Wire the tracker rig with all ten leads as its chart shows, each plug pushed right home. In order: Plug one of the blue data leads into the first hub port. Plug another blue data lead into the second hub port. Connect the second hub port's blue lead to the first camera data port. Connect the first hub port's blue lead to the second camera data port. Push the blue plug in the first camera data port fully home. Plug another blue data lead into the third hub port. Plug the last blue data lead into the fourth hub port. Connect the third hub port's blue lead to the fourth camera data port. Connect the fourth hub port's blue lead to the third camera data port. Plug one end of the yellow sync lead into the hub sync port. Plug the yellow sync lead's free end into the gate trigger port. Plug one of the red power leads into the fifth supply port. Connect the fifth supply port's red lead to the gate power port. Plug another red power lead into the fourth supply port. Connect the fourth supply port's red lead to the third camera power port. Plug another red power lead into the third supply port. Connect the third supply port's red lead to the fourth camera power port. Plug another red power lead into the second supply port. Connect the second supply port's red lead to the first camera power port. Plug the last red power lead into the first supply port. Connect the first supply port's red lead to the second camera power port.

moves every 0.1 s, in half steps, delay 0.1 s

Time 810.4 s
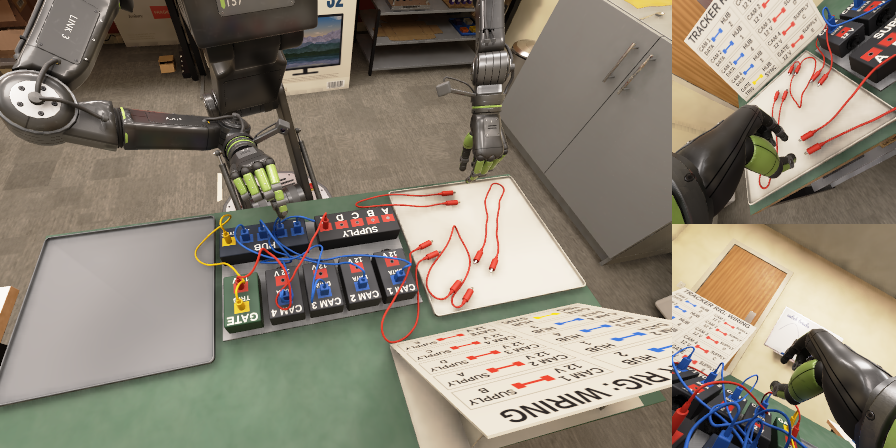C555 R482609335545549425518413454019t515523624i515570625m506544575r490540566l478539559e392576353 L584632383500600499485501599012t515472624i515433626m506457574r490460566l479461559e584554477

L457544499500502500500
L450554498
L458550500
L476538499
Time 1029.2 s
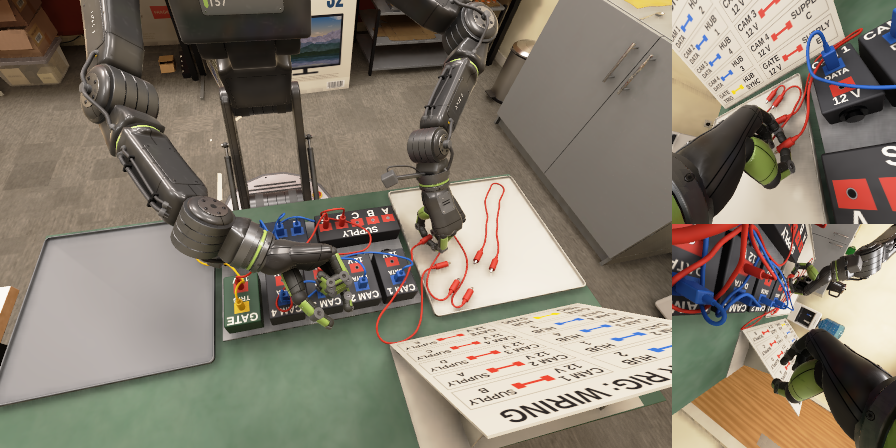C555 R506611290556540427572520567013t515527624i515567625m506543574r490541566l478539559e415579365 L558647343500600500451500587002t518467606i519444609m507457566r491460559l479460553e575576433

hold
hold
L514498500t500498499i501507496m500499499r500499499l500499499
L533498501500502500500
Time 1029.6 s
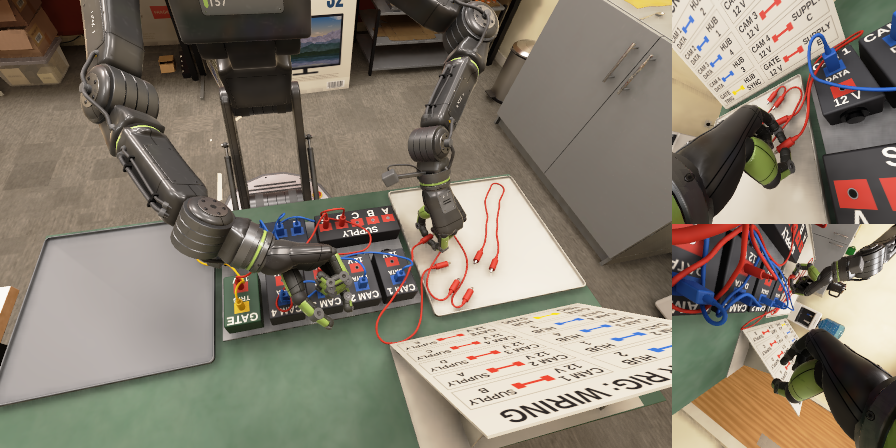C555 R506611290556540427572520567013t515527624i515567625m506543574r490541566l478539559e415579365 L559647343500600500451500587002t518467606i519444609m507457564r490459557l478459552e576575433

L557498509500506500500
L576498524500512500500m500499499r500498499
L579498540500520500500
L570498553498526501500
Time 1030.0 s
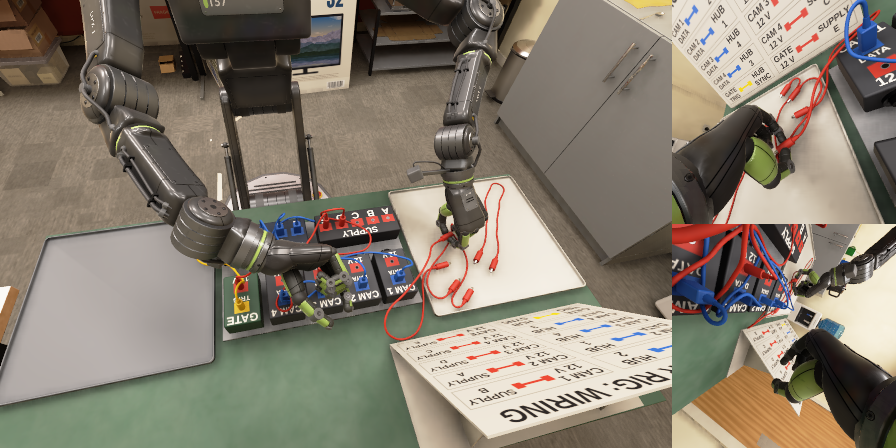C555 R506611290556540428572520567013t515527624i515567625m506543574r490541566l478539559e415579365 L573648346500600501457499590002t518467606i519444609m507455563r490457556l478458551e578572438

L561498564498530501500
L553498566499530498500t500497498i501508496
L536502551499522498500
L517510532500514500500
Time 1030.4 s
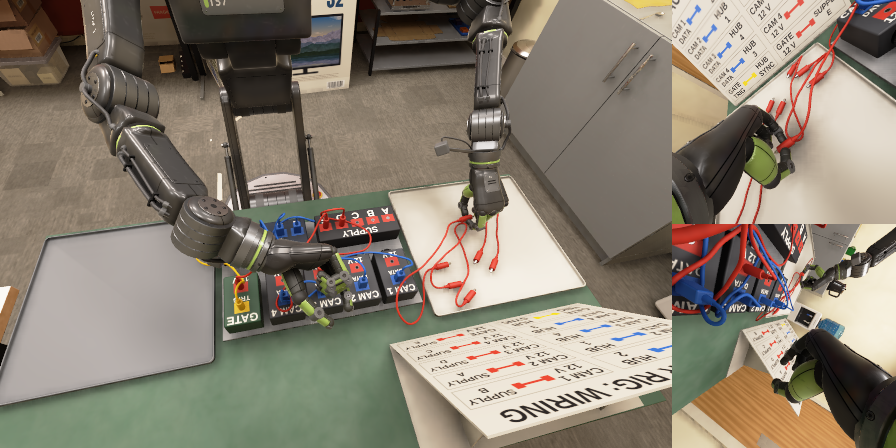C555 R506611290556540427572520567013t515527624i515567625m506543574r490541566l478539559e415579365 L586648360500600500477500597002t518467606i518444609m507455562r490457556l478458551e583565450

L505516520501508502500
L504516514500504500500
L501514509
L498512504
